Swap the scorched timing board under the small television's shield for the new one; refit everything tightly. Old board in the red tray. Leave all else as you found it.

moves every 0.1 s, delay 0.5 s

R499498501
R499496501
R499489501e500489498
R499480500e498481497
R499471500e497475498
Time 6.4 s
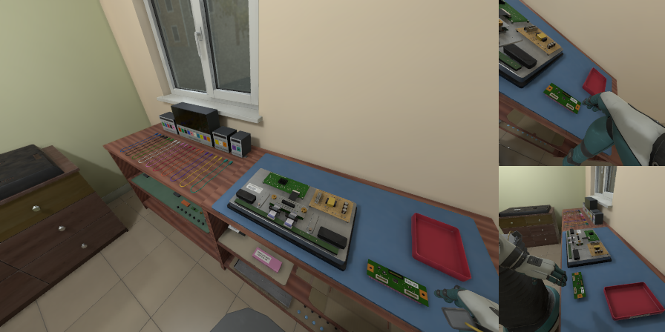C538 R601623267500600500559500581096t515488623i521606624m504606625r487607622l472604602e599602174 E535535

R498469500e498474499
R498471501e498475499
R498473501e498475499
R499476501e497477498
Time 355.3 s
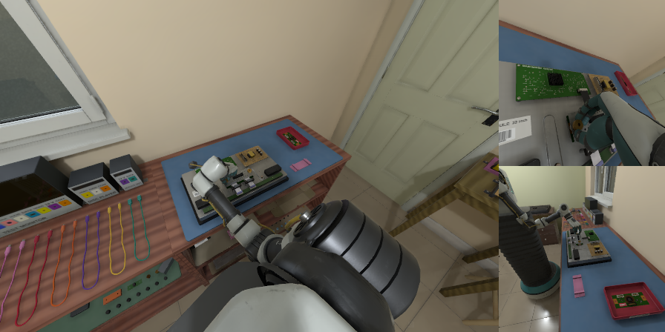C546 R474655374500600500525500597013t512533624i524562625m506560624r490543556l478542551e513631288 E454546

Rt500498500i500503500m500502500
Rt501496500i500505500m500505500
Rt502489500i501511500m500512500r500499502l500499501
Rt503486500i500510500m500513501r500499504l501497503
Rt502490500l500499504
Rr500499507l500499503
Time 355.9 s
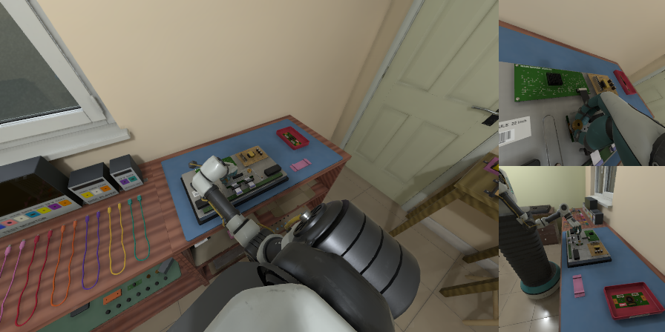C546 R474655375500600500526500597014t512532624i524563625m506561624r490543556l478542551e512630288 E454546

Rr500499505l500500506
Rt501500500r500499505
R500493499
R500482499
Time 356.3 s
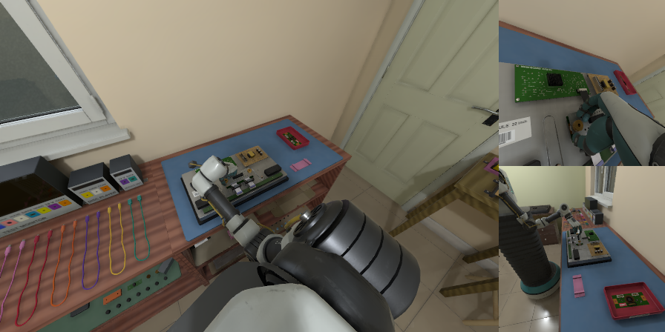C546 R474655375500600500526500597034t513523624i524572625m506571624r490542558l478541552e512630288 E454546

R500472498
R502468497500499500500
R504471495500494500500
R506476495500487500500
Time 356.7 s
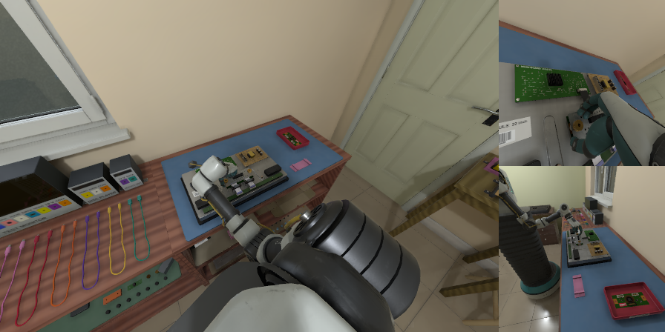C546 R474655375500600500526500597042t514518624i524575625m506575625r490540564l478539558e512630288 E454546

R507482494500482499500
R509484493500480500500
R509484492500480500500
R510483492500480500500
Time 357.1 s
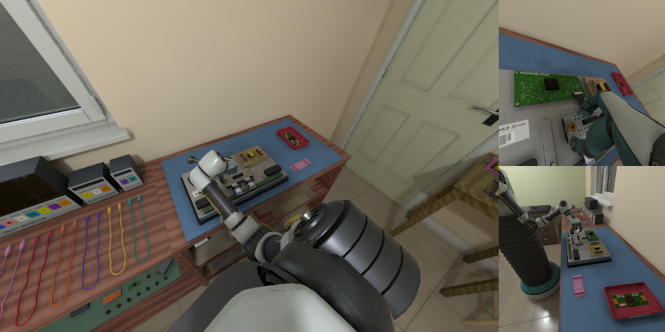C546 R474647374500600500525500597042t515518624i524575625m506575625r490540566l478540559e511629290 E454546

R509483492500480500500
R509484492500480500500
R509484492500479500500
R509484492500479500500
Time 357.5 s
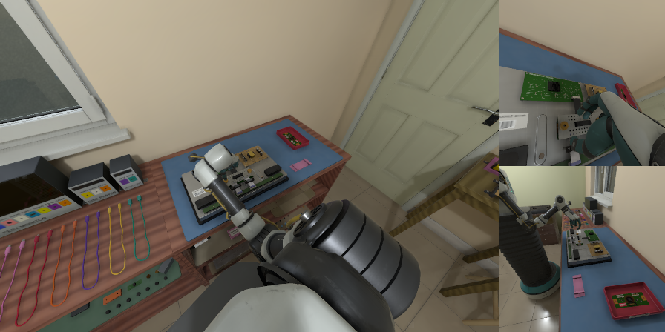C546 R477639372500600500505500600042t515518624i524575625m506575625r490540566l478540559e517630291 E454546

R509483492500480500500
R509483492500480500500
R509484492500480500500
R509485492500481500500
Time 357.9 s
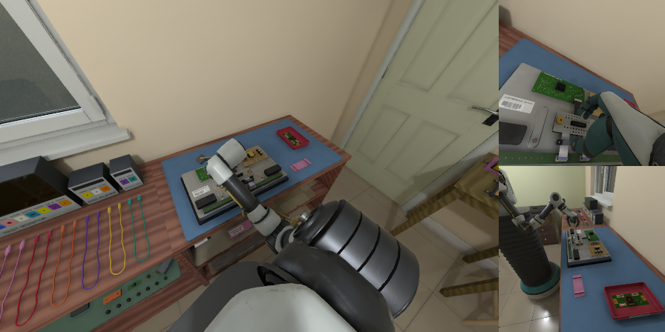C546 R480634370500600500479500598042t515518624i524575625m506575625r490540566l478540559e529629296 E454546

R506488493499485501500
R502492495
hold
hold
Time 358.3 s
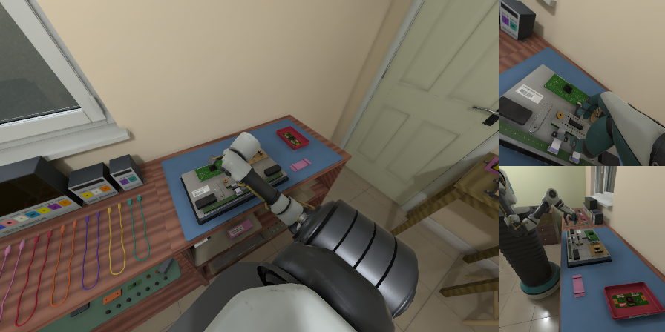C546 R484628367501600501453500588042t515518624i524575625m506575625r490540566l478540559e549622303 E454546

R497499500500500500500
hold
hold
hold
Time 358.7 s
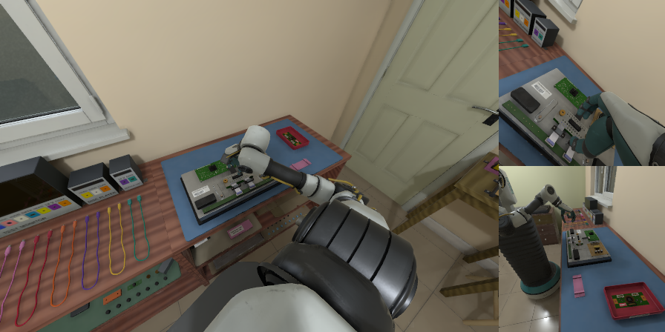C546 R487624365500600500436500577042t515518624i524575625m506575625r490540566l478540559e570604313 E454546

hold
hold
hold
hold
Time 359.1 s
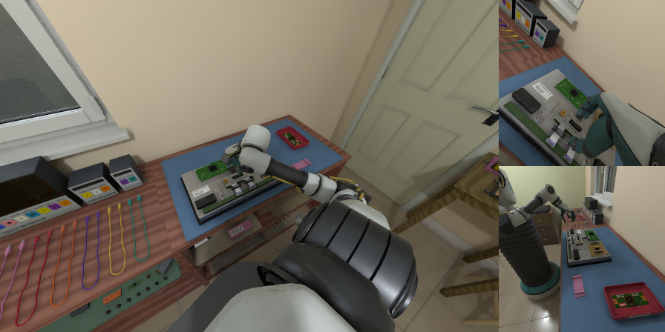C546 R487624365500600500436500577042t515518624i524575625m506575625r490540566l478540559e571603313 E454546

hold
hold
hold
hold
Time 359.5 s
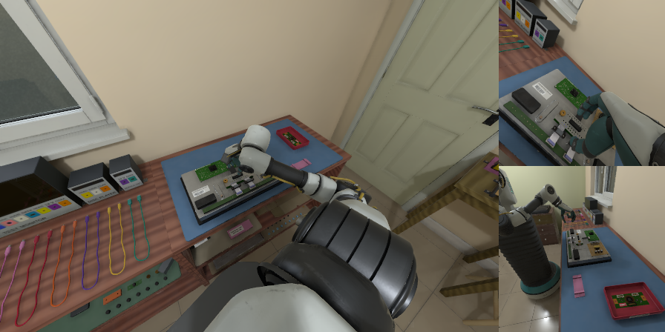C546 R487624365500600500436500577042t515518624i524575625m506575625r490540566l478540559e570603313 E454546

hold
hold
hold
hold
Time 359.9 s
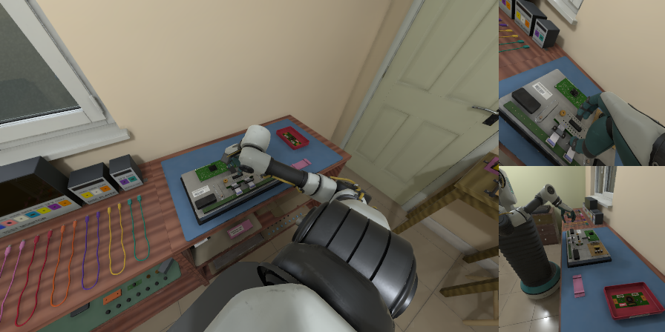C546 R487624365500600500436500577042t515518624i524575625m506575625r490540566l478540559e571603313 E454546

done
